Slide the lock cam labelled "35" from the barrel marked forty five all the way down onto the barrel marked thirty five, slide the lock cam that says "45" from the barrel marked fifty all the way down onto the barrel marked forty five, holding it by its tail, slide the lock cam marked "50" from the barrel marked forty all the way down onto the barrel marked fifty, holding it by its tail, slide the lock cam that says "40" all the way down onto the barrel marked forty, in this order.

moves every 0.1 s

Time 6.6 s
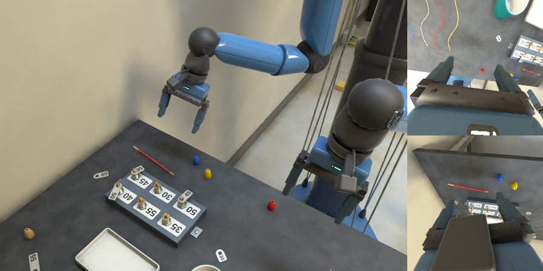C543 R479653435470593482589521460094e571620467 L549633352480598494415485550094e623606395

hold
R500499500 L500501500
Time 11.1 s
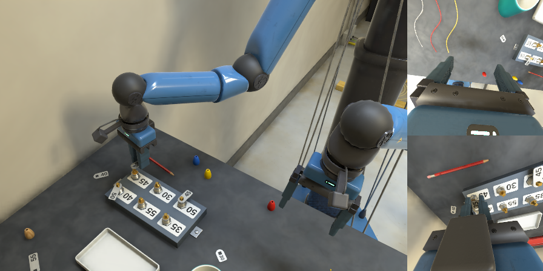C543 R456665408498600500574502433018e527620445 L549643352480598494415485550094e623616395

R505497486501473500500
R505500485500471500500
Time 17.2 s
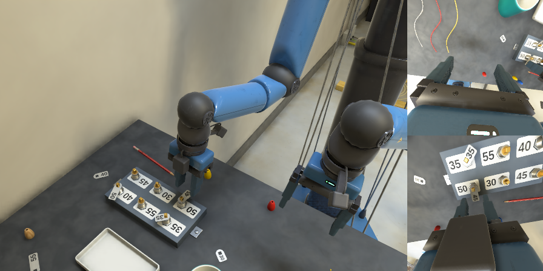C543 R488668389490599492419496559036e548627448 L549643352480598494415485550094e623616395

R500519500
R498516499
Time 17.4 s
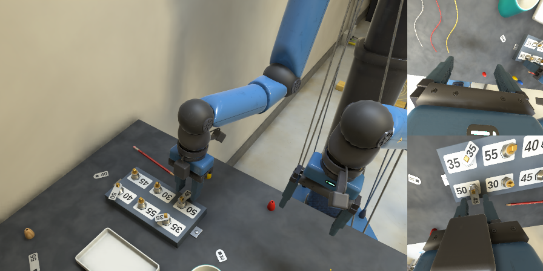C543 R487672389490599492419496558036e549627449 L549643352480598494415485550094e623616395

R499509500
R500502500
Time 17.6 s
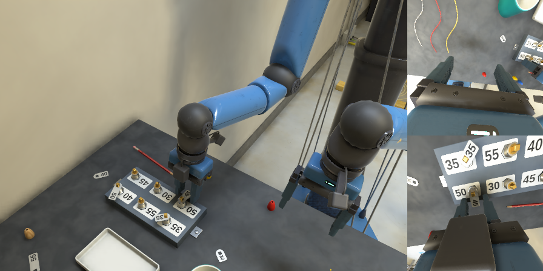C543 R487674389490599492419496558036e549627449 L548643352480598494415485550094e623616395

hold
hold
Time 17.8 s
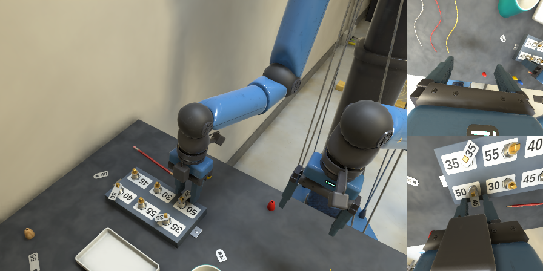C543 R487674389490599492419496558036e549627449 L549643352480598494415485550094e623616395

hold
R500500500500500500464
hold
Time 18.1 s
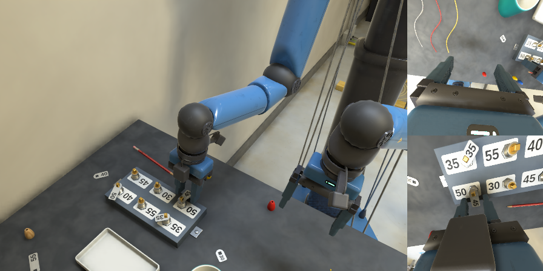C543 R487674389490599492419496558036e549627449 L549643352480598494415485550094e623616395

hold
hold
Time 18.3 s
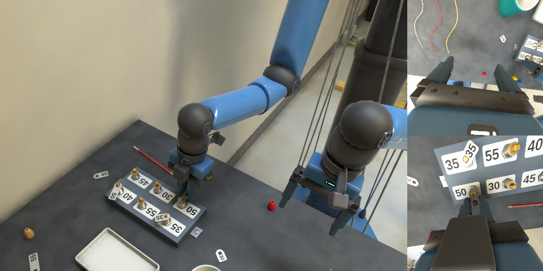C543 R487674388490599492419496558022e549627449 L549643352480598494415485550094e623616395

hold
hold
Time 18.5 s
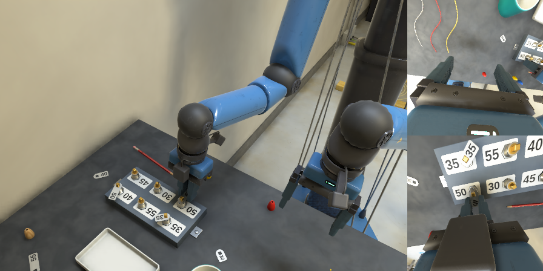C543 R487674389490599492419496558018e549627449 L549643352480598494415485550094e623616395

R500499500500500499500
R500497501504500496500
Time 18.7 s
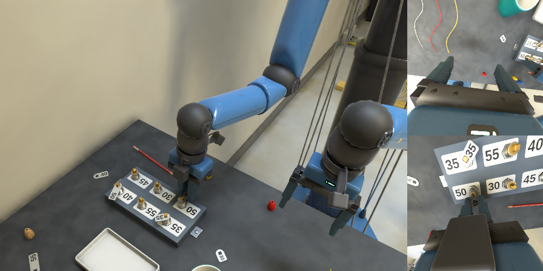C543 R487674389491599493419497558018e549627449 L549643352480598494415485550094e623616395

R501493501508500493500
R501488500507500494500
